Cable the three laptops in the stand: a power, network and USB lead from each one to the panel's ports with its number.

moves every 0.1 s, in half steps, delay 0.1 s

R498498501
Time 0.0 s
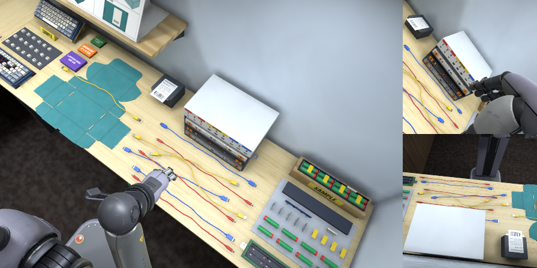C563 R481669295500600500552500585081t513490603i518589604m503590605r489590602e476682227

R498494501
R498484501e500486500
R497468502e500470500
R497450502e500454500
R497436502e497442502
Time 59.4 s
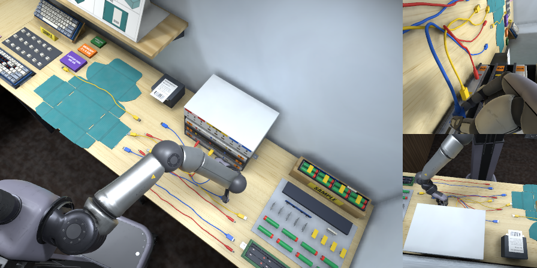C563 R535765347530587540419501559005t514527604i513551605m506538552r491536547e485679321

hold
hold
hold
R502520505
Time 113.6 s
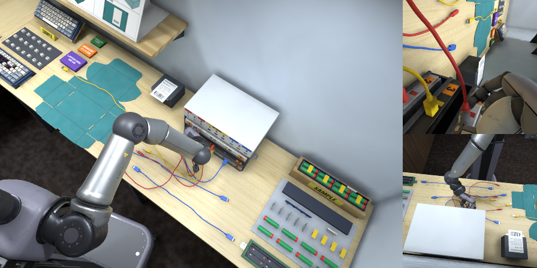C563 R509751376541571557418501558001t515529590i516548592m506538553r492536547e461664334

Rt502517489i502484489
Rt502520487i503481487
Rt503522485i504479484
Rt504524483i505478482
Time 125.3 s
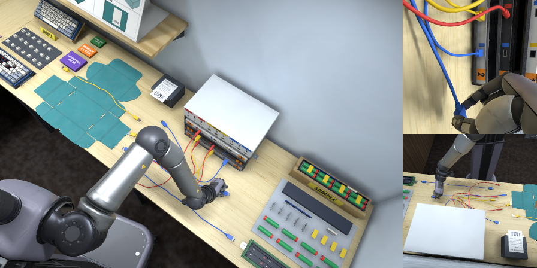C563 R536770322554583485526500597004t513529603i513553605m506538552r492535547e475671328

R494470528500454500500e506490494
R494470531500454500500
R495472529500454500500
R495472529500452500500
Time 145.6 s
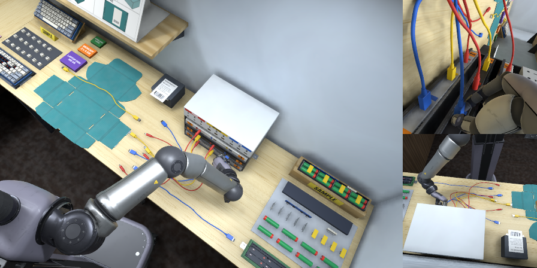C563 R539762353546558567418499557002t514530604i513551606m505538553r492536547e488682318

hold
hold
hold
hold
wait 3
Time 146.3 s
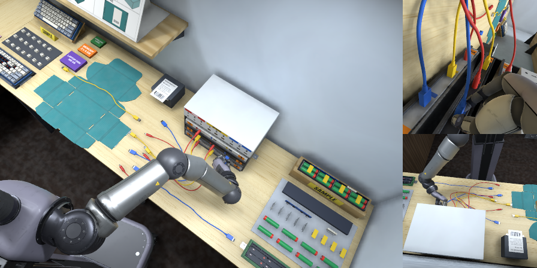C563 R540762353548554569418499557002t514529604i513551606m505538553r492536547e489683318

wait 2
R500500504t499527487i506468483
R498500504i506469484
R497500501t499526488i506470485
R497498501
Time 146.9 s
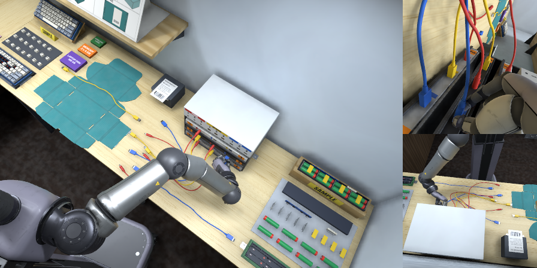C563 R539762353548554569418499557002t511529604i514551606m505538553r492536547e489683318

R496498503t504524489i505471485
hold
hold
Rt507524490i505473487
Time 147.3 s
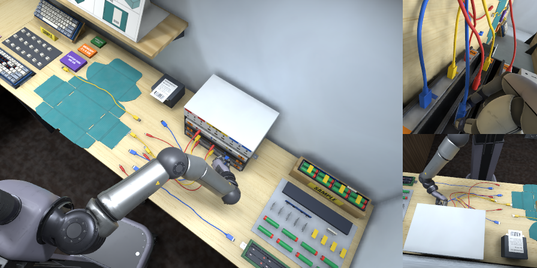C563 R539762353548554569418499557002t508529604i514550606m505538553r492536547e489682318

hold
hold
hold
hold
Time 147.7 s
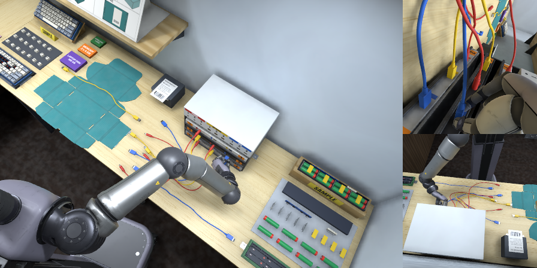C563 R539762353548554569418499557003t511528604i513550606m505538553r492536547e489682318

R490498490t505524490i505475488
R483498477t504522492i504477490
R483502468499506502500t504518494i503481493
R490506467496514503500t504511497i502488496
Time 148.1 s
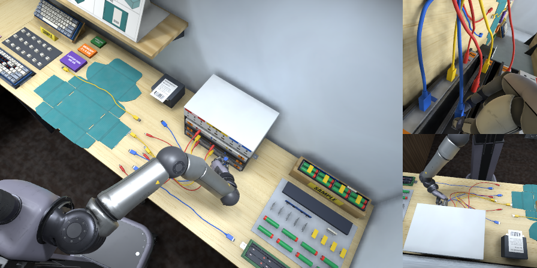C563 R538762351548554569418500557003t511528604i514550606m505538553r492536547e489682318

R501514469494524503500t503509498i501491497
R509522466492532507500
R516528463491538509500t502510497
R519530460490542510500i501492498
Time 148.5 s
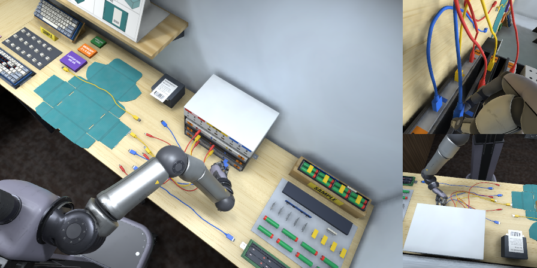C563 R538765345555557560427499568005t512526605i513550606m505538553r492536547e488680318

R519530460490544510500m500500501
R518530462490544510500r500500501
R517528468492540510500
R514526474493534508500
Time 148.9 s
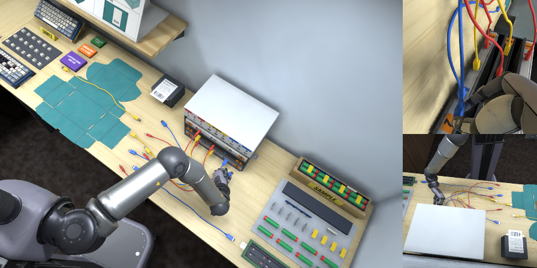C563 R542771338565564542446500584004t513528605i513552606m505538553r492536547e489680317

R510524482497524505500
R505522487498514504500
R501522494
R499524497
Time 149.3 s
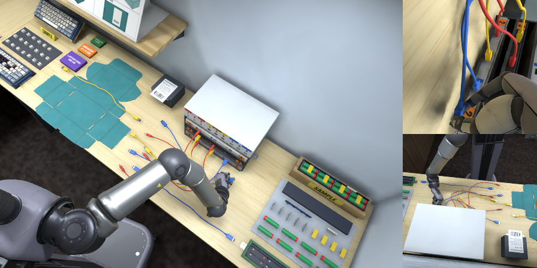C563 R544775335567567531458500591004t513528605i513552606m505538554r492536548e490681317

R498524499
R498522499
R497514501
hold
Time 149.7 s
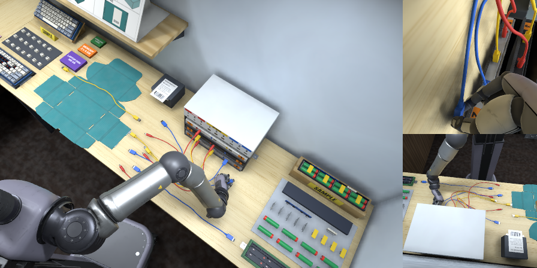C563 R545779335567567531458500591004t513528605i513552606m505538554r492536548e490685316

hold
hold
Rt501504499i501495499
Rt501500500i500500501
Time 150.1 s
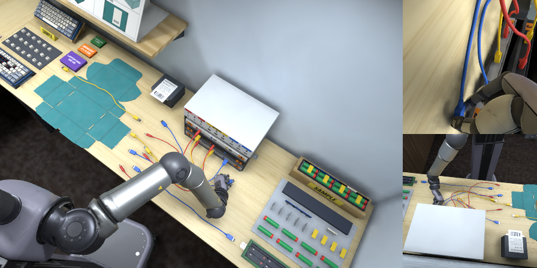C563 R544780335567567531458500591004t513527605i513551606m505538554r492536548e490686316

Rt500499500i500502500
Rt500497500i500503499
Rt500496500i500503499
Rt500492500i500508498m500500502r500499502
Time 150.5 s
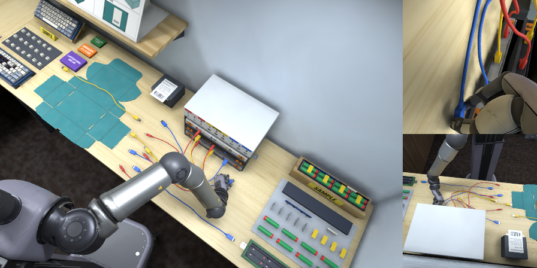C563 R544780335567567531458500591008t513525605i513553607m505538554r492536548e490686316

Rt500495500i500508498m500499503r500499504
Rt500498500i500506498r500499504
Ri500501499m500499506r500499504
Ri500498500m500500505r500499504
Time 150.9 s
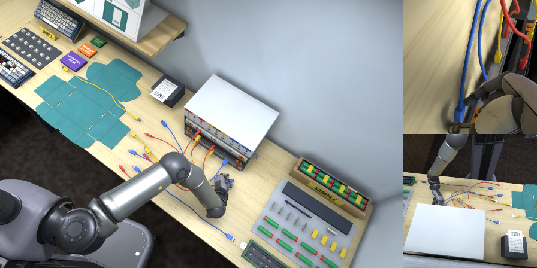C563 R544780335567567531458500591016t512520605i513561605m505537556r492535552e490686316

R496498498m500500505r500499503
R495498497i500498501
R490498497
R489498496i500499500
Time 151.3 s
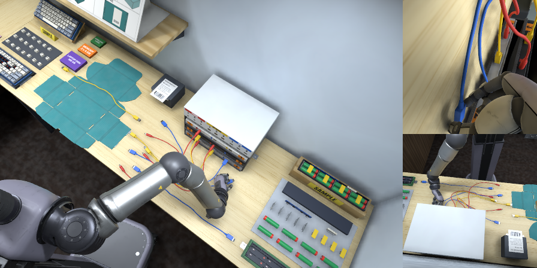C563 R544780335567567531458500591014t512521605i513559605m506536562r492534555e490686316

R490500497
R492502498
hold
hold
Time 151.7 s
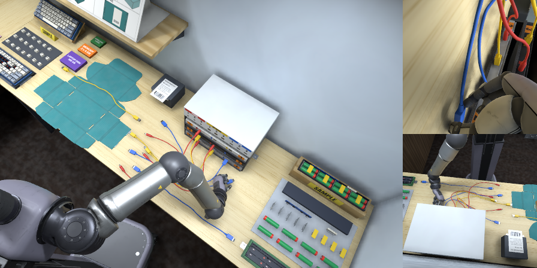C563 R543780334567567531458500591014t512521605i513558605m506536562r492534555e490686316

R498502499
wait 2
Rt501505500i500497501
Rt501506500i500496500
Ri500495500
Rt501506500i501492500
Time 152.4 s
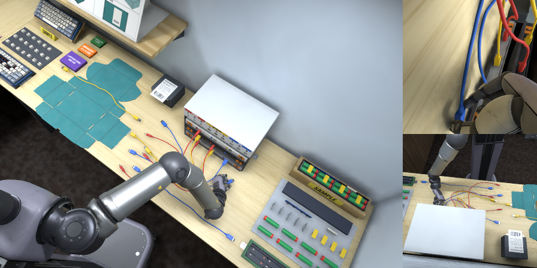C563 R543780334567567532458500591010t512524605i512557606m506536562r492534555e490686316

Rt501506500
Ri501492500
Rt501504500i502489499
Rt501508497i502487496
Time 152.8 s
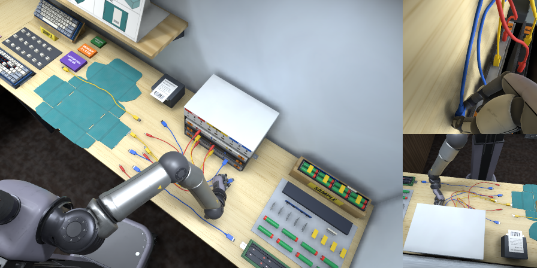C563 R542780334567567532458499591005t512528605i512554607m506536562r492534555e490686316

Rt502517494i504479492m500500497r500500498
Rt503524489i505473487
Ri505474488r500500498
Rt503524490i504473488m500500497r500500498
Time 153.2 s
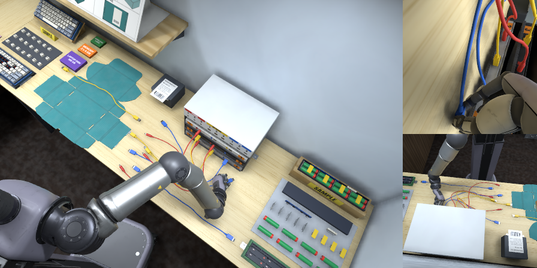C563 R543780335567567532458499591002t512529605i513552607m506537560r492534554e490686316

R499502497t503523490i505473488r500500498
R499496497m500500497r500500498
R499488497
R499474497m500500497r500500498
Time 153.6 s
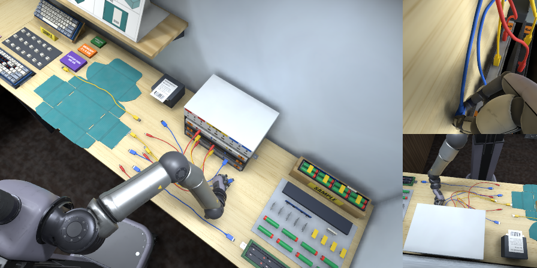C563 R543780334567567532458500591002t512530604i513552606m506537557r492534551e490686316

R497462501t503517494i504480492r500500498
R492454507500492500500t502511496i503485495m500500498
R489448517500482500500i501485495m500501498r500501498
R485442524500470500500
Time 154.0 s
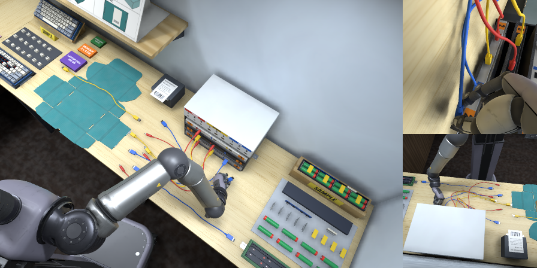C563 R542774335567567533456500590002t511529604i517552607m506537554r492534549e489681317

R480438528500462500500t504513496
R477436530500458500500
R476436532500456500500i502487496r500501499
R477436533500456500500
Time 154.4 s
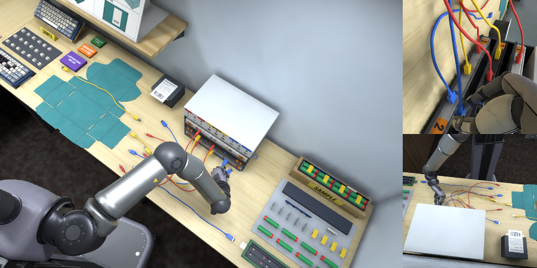C563 R539764340558567546438500578004t513528605i513551606m506538553r492535548e488675319

R478440531500458500500
R485448528500464500500
R488460523500472500500
R491474516t500513496
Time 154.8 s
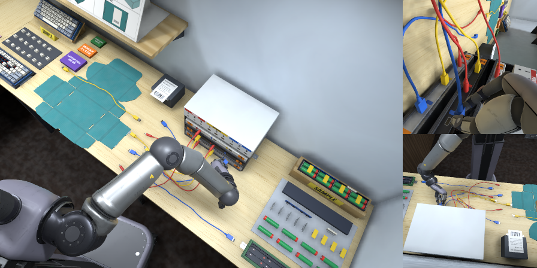C563 R536755345546567558422500562004t514528605i513552606m506538553r492536547e485671320

hold
hold
hold
hold
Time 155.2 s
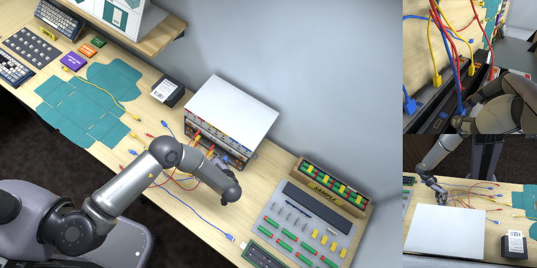C563 R535753347543567560419500558004t513528605i513552606m506538553r492536547e485670321

hold
R502522505499500497500
R508544511
R510554515
R510548515499500497500
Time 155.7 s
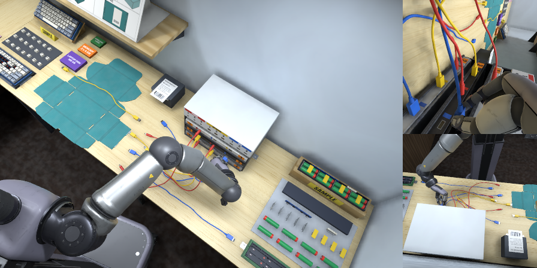C563 R535756348544567560419501558004t513528605i513552606m506538553r492536547e485672321

R509530516
R507514515
R505502512498500499500
hold
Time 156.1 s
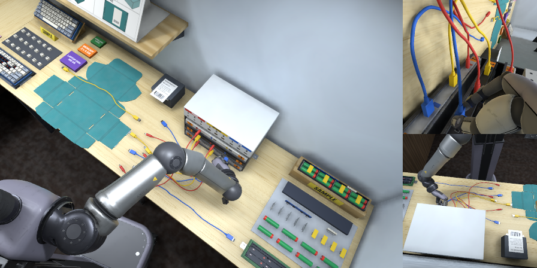C563 R538762351544567560419502558004t513528605i513552606m506538553r492536547e487678320

R499498502
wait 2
R498496499
hold
R499496502
R501496503
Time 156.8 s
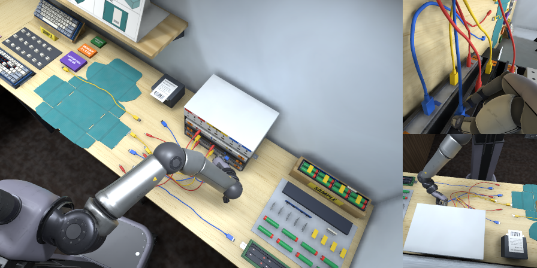C563 R538762351544567559419502558004t513528605i513552606m506538553r492536547e487679320

R502496505
hold
R503498506t500515495i503483494
Rt499517494i503481493
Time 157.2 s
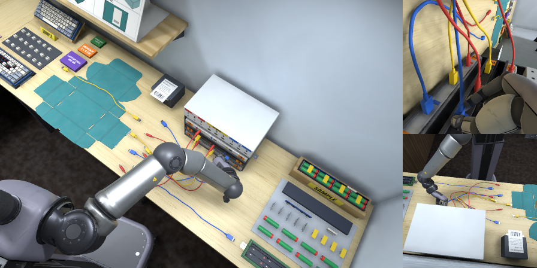C563 R538762352544567559418502558004t514529605i513552606m506538553r492536547e487679320

R504500505t500519493i504479492
Rt500521492i504477491
Rt500523491i505475489
Rt500524490i504473488
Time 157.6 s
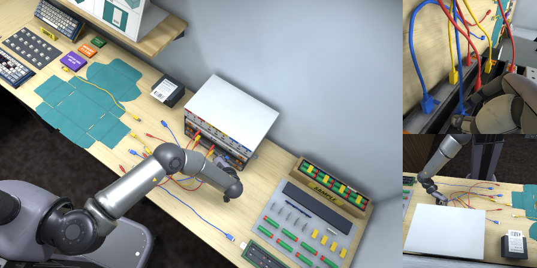C563 R538762352544567559418502558003t514529605i514552606m506538553r492536547e487679320

hold
hold
R501498503
R498498499
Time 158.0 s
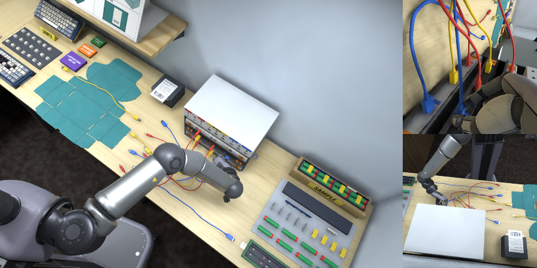C563 R539762352544567559418502558003t513530605i514552607m506538553r492536547e487679320

R495498497
R491498495
R491498495
Rt503517494i503480492
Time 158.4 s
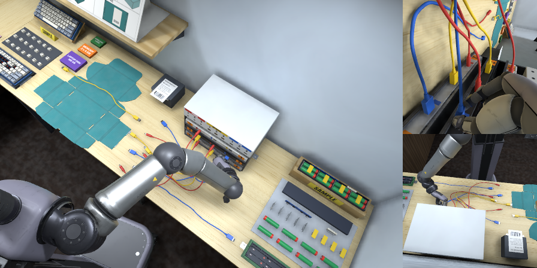C563 R538762351544567559419502558003t512530605i514552607m506538553r492536547e487678320

Rt504511497i501485495m500500499
Rt506511497
hold
Rt506513496i500486495
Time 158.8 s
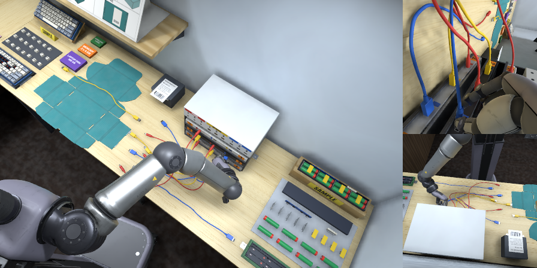C563 R538762351544567560418502558003t509529605i515551607m506538552r492536547e487678320

hold
hold
R502498496
R505500496
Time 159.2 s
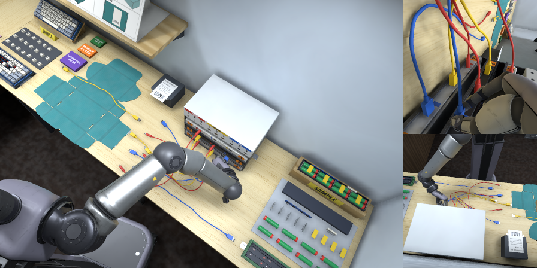C563 R538762351544567559418502558004t513528605i513551606m506538552r492536547e487678320

R505500498
R505500503
R503498506
R501498507
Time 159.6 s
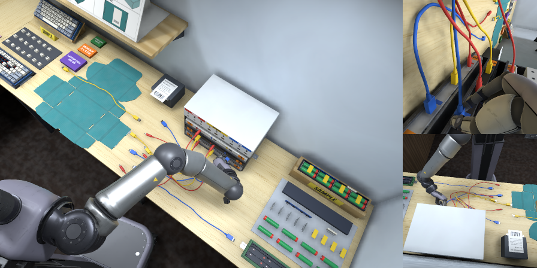C563 R539762351544567559418502558004t514528605i513551606m506538552r492536547e487679319

R499496506t500514495i502487496
R500496509502500501500t499515495i502486495
R501498507507500508500t500517494i503483494m500500501
R502498505510500515500t500519493i504481493
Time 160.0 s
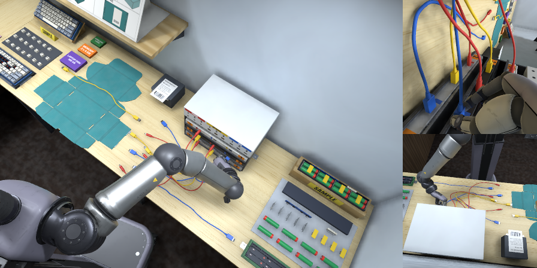C563 R539762351544567559419502558004t514528605i513551606m506538552r492536547e487679319

R503498504511500513500t500521492i504479492
R503500504506500506500t500523490i503477490
R497498505498500495500t500525489i501474488
R499498506490500485500
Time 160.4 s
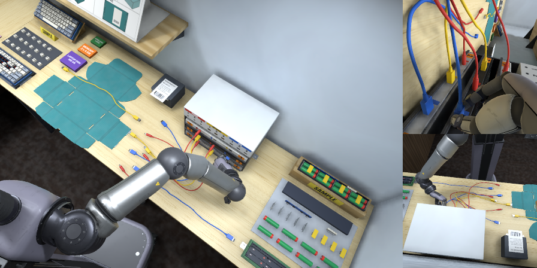C563 R539762352540567563419494558003t514529605i513551606m506538553r492536547e489681317

R499498506485500478500t500524490
R497498505483500477500
R497498505487500482500
R500498504494500490500
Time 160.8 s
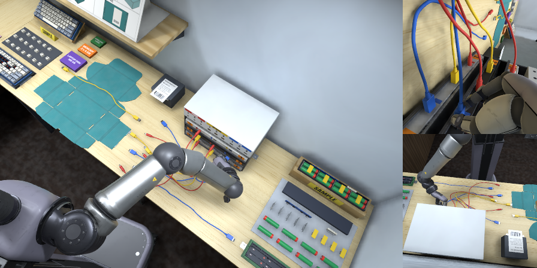C563 R539762352546567558419506558003t514529605i514551606m506538553r492536547e486678321

R503500504503500504500
R504500502509500512500
R504500502511500513500
hold
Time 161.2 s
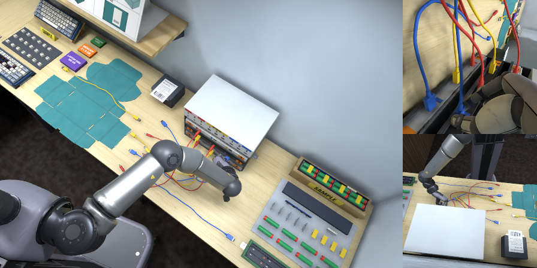C563 R539762352547567557419508558003t514529605i514551606m506538553r492536547e486678321

hold
hold
hold
R498498504t500523491i504475489
